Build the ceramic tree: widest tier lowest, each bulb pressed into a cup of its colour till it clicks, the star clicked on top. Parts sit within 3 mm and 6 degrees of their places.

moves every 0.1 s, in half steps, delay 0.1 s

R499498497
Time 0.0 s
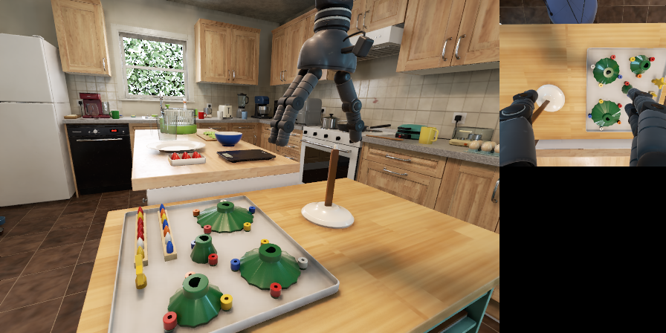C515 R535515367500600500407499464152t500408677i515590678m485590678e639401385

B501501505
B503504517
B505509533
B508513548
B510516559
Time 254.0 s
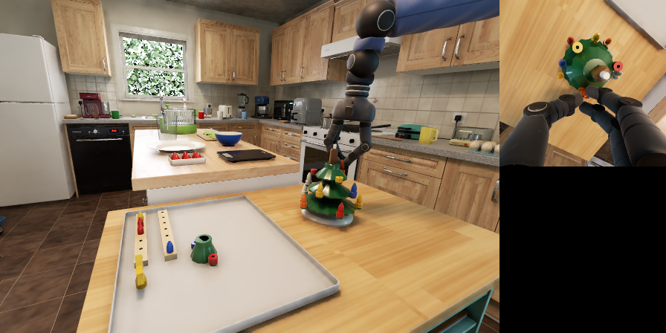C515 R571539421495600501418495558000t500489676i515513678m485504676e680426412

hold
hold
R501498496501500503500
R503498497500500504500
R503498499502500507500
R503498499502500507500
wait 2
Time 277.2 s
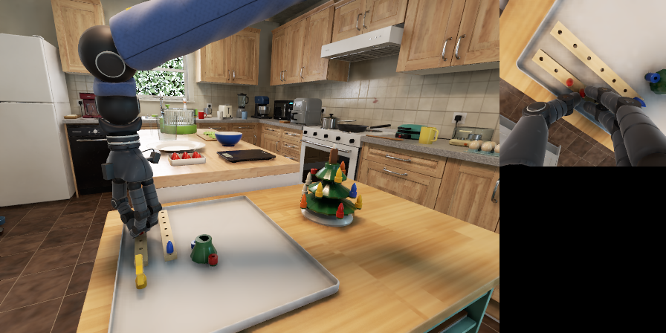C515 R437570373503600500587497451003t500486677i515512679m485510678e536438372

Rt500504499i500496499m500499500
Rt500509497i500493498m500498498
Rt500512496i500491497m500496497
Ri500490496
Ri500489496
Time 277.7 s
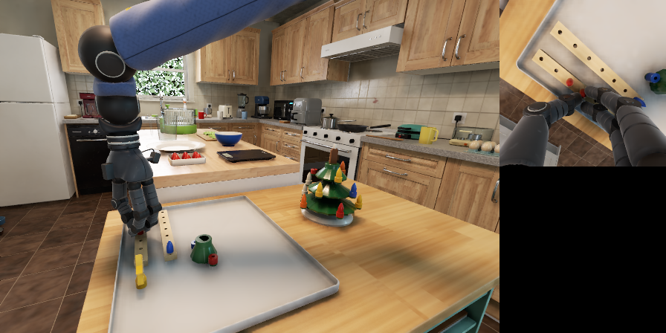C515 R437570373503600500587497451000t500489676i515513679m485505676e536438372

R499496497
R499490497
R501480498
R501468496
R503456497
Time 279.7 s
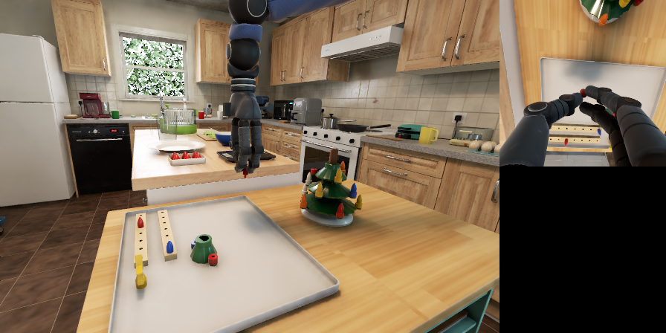C515 R502539400502600498537497407000t500489676i515513679m485505675e604416409

R601474539501530498500e600498524
R601474539499530497500e602502520
R599474538499530497500e601502516
R597476538501530498500t500507497i500487495e598506512
R595476537501530498500e600506509
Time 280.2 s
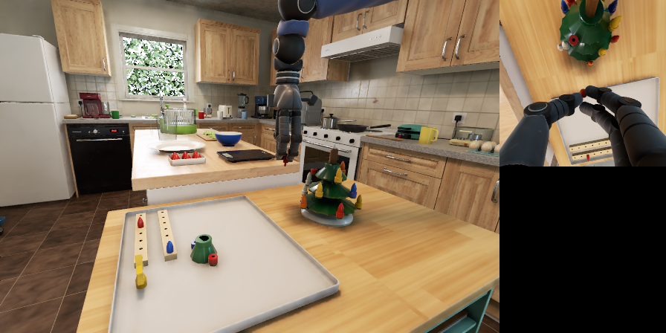C515 R530532411501600497509497400000t500489676i515513679m485505675e634415414

R583482530501524498500e582506504
R565486525501520498500
R547494518501516498500
R534502513501510498500
R519512505500506500500
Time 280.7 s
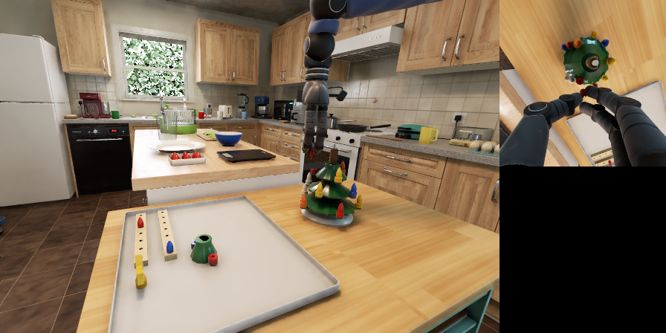C515 R546531418501600497492497400000t500489676i515513679m485505675e651418414

R507518498
R501518496501500498500
R499512497
hold
hold
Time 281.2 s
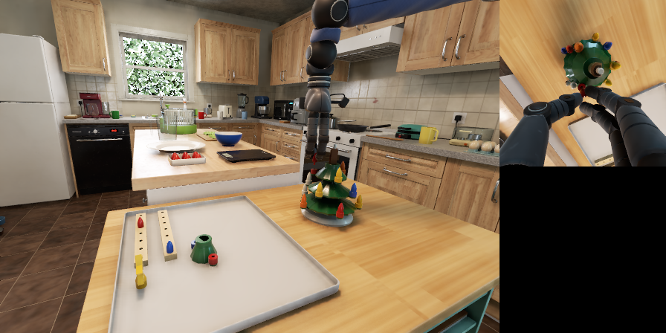C515 R547535419501600497491497400000t500489676i515513679m485505675e651420415

hold
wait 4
R501500498498500499500
R501502498496500499500
R500506500494500498500
R499508502493500495500
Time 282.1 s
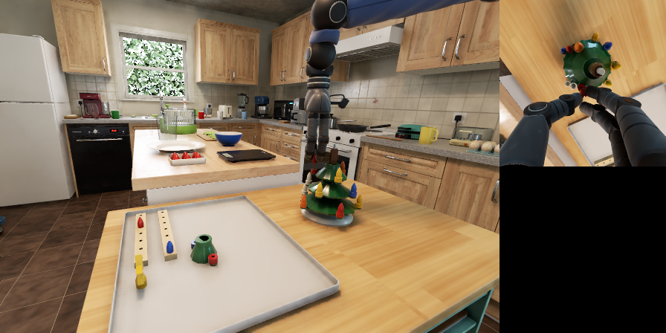C515 R547536419502600495491495401000t500489676i515513679m485505675e650421416

R500508500493500495500
R500504500495500496500
hold
hold
R500500496
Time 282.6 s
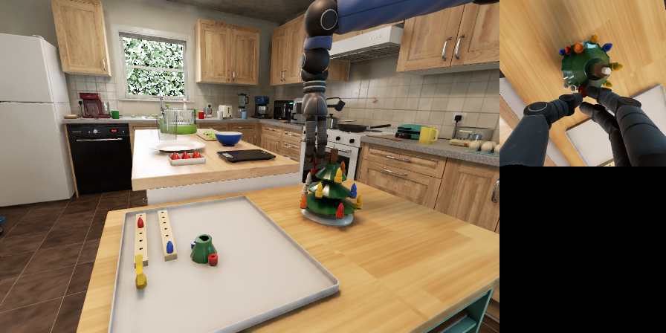C515 R547537420505599491491491401000t500489676i515513679m485505675e647421416

R497504497e496500500
R497506497
R499502497
hold
hold
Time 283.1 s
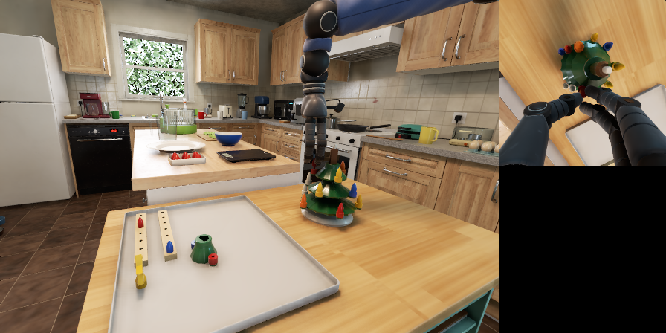C515 R547539420505599491491491401000t500489676i515513679m485505675e647421416

hold
hold
hold
R501502498t500512494i500483492m500495498
R503506499t500518491i500478490m500491496
R503510499t500518491m500491496
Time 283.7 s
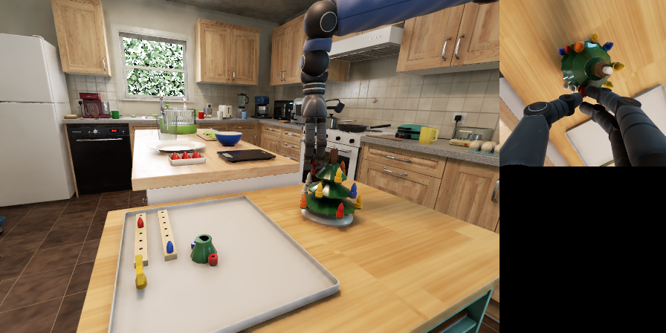C515 R547539420505599491491491401000t500489676i515512679m485503675e647421416

R501514498t500518491
R501518496i500477490
R501522496
R503524497
R503524497t500519490i500480492
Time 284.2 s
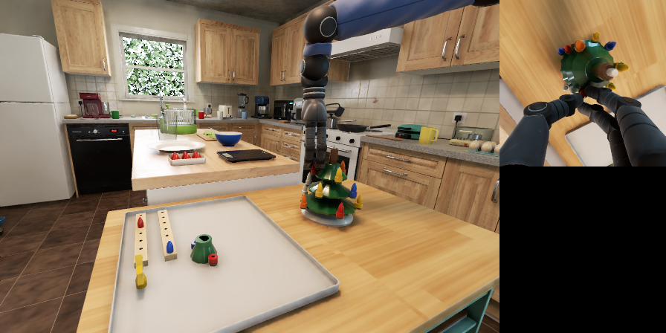C515 R547542420505599491491491401000t500490675i515512678m485501674e646423417

R503524497
R503522497t500514493i500484494m500495497
R501516496t500505498i500494498m500498499
R501508496t500499500i500500501m500501500
R500500496t500497500i500501500m500502500
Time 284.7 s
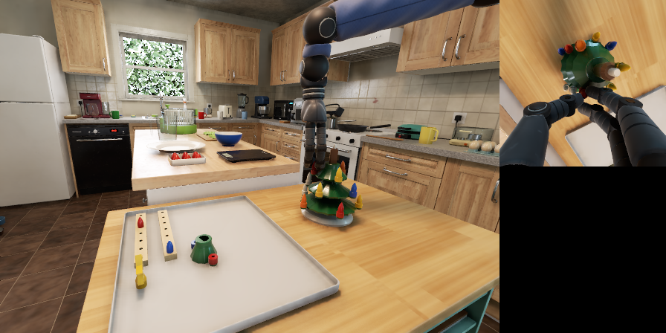C515 R547542420505599491491491401000t500490675i515514678m485502674e646423417

R500494494t500496500i500502500m500503500
R500492494t500496501i500503500m500505501
R500492496t500491501i500506500m500512502
Rt500491502m500513503
Rt500495501i500502500m500511503
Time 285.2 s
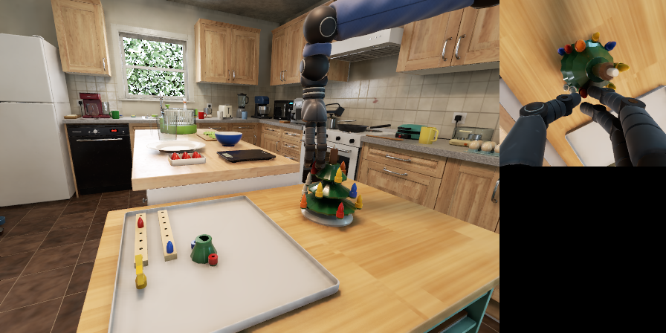C515 R547541420505599491491491401010t500482676i515519678m485510675e647423417

hold
Ri500499500m500503501
Rm500502501
hold
Rm500501500
hold
R500496496
R499486497
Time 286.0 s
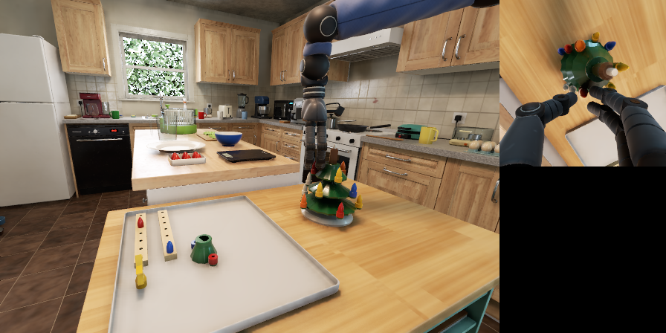C515 R547541420505599491491491401018t500479677i515520678m485519678e647423417

R498474495t500496500i500504500m500505500
R491456490t500492500i500507500m500508500e497478492
R480450479500498500500e487472490
R455472457502496501500e459484495
R430504436504494501500i500502500e434498500
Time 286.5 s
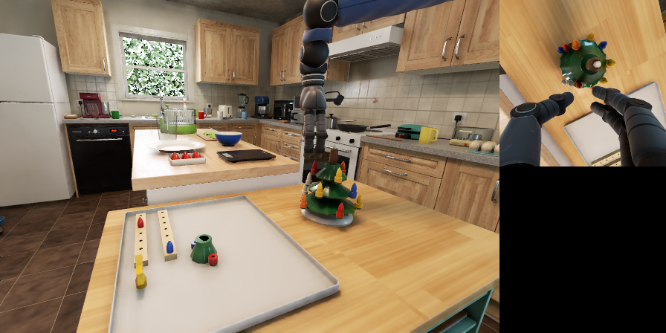C515 R542532415504600491492492401032t500471677i515526678m485526678e643417415

R421520428504494501500e418506500
R419520428504494501500e417508498
R421520428503494503500e418510496
R421520427501494503500e417510493
R421520427501494503500e414512490
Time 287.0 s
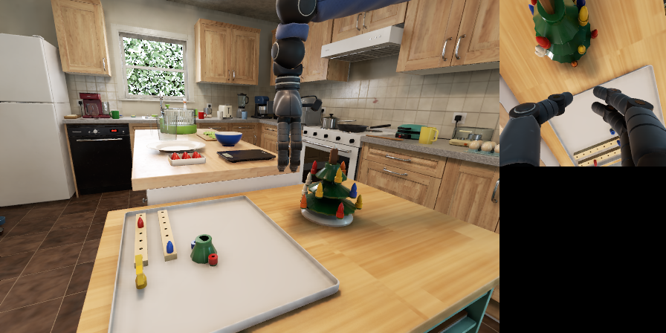C515 R521539396504600495498495400033t500471677i515527678m485527678e620418413

R419520428503494503500e414514488
R419518428503494503500e414514484
R421518428503496503500e414512479
R421520427503494503500e412516477
R421520428503494503500e413518475
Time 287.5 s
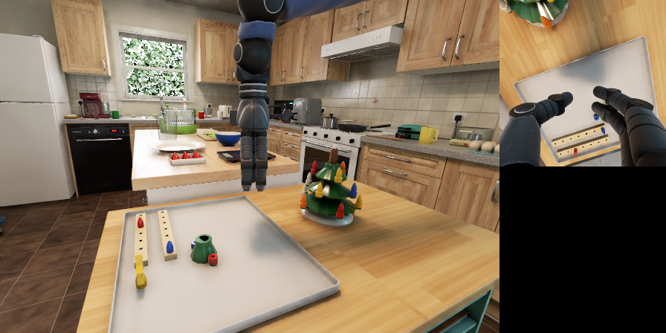C515 R499545377503600498504497400033t500471677i515527678m485527678e595420407

R422520429503494503500e415518471
R429520434503494503500e423520472
R442516445e437518475
R456514459501498503500e453518482
R468516471501498503500e466516487
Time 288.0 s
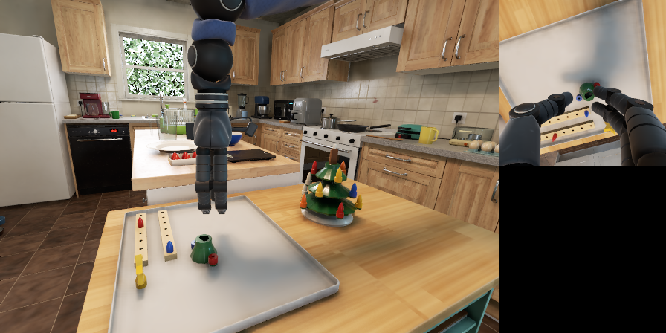C515 R481550362501600500508500400033t500471677i515527678m485527678e575424399

R478518479501498503500
R488520487
R497520492
R500518496
R499512497
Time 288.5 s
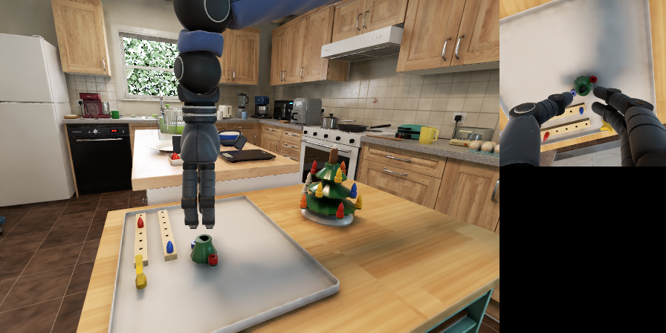C515 R478556359500600500508500400033t500471677i515527678m485527678e570427398

R499504497
hold
hold
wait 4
R501506496
R501516498
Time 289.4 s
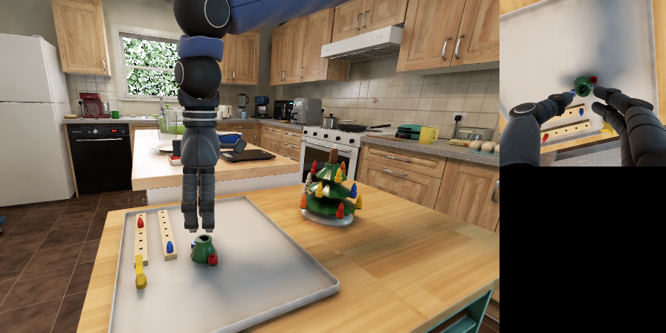C515 R478557359500600500508500400033t500471677i515527678m485527678e570428398

R501530498
R501538498
R503536499
R501526498t500504500i500495500m500496500e493518502
R501520498t500505500i500494500m500495500e494512500
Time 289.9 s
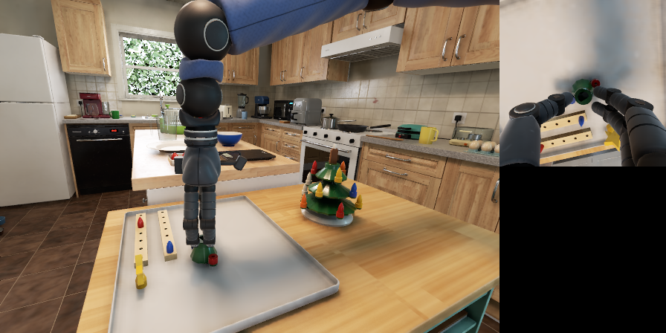C515 R478566360500600500508500400032t500472677i515527678m485527678e568434399

R501516496t500505500
R501510498t500499500i500494500m500499500
R499502497t500504499i500497499m500498499
Rt500511496i500492497m500492497
Rt500516495i500491496m500490497
hold
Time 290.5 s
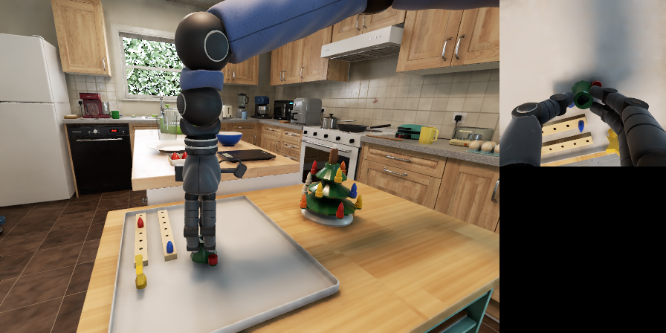C515 R478569360500600500508500400024t500475676i515521678m485523677e568435399

Ri500490497m500490497
hold
hold
R501490498
R501478498
R501460498
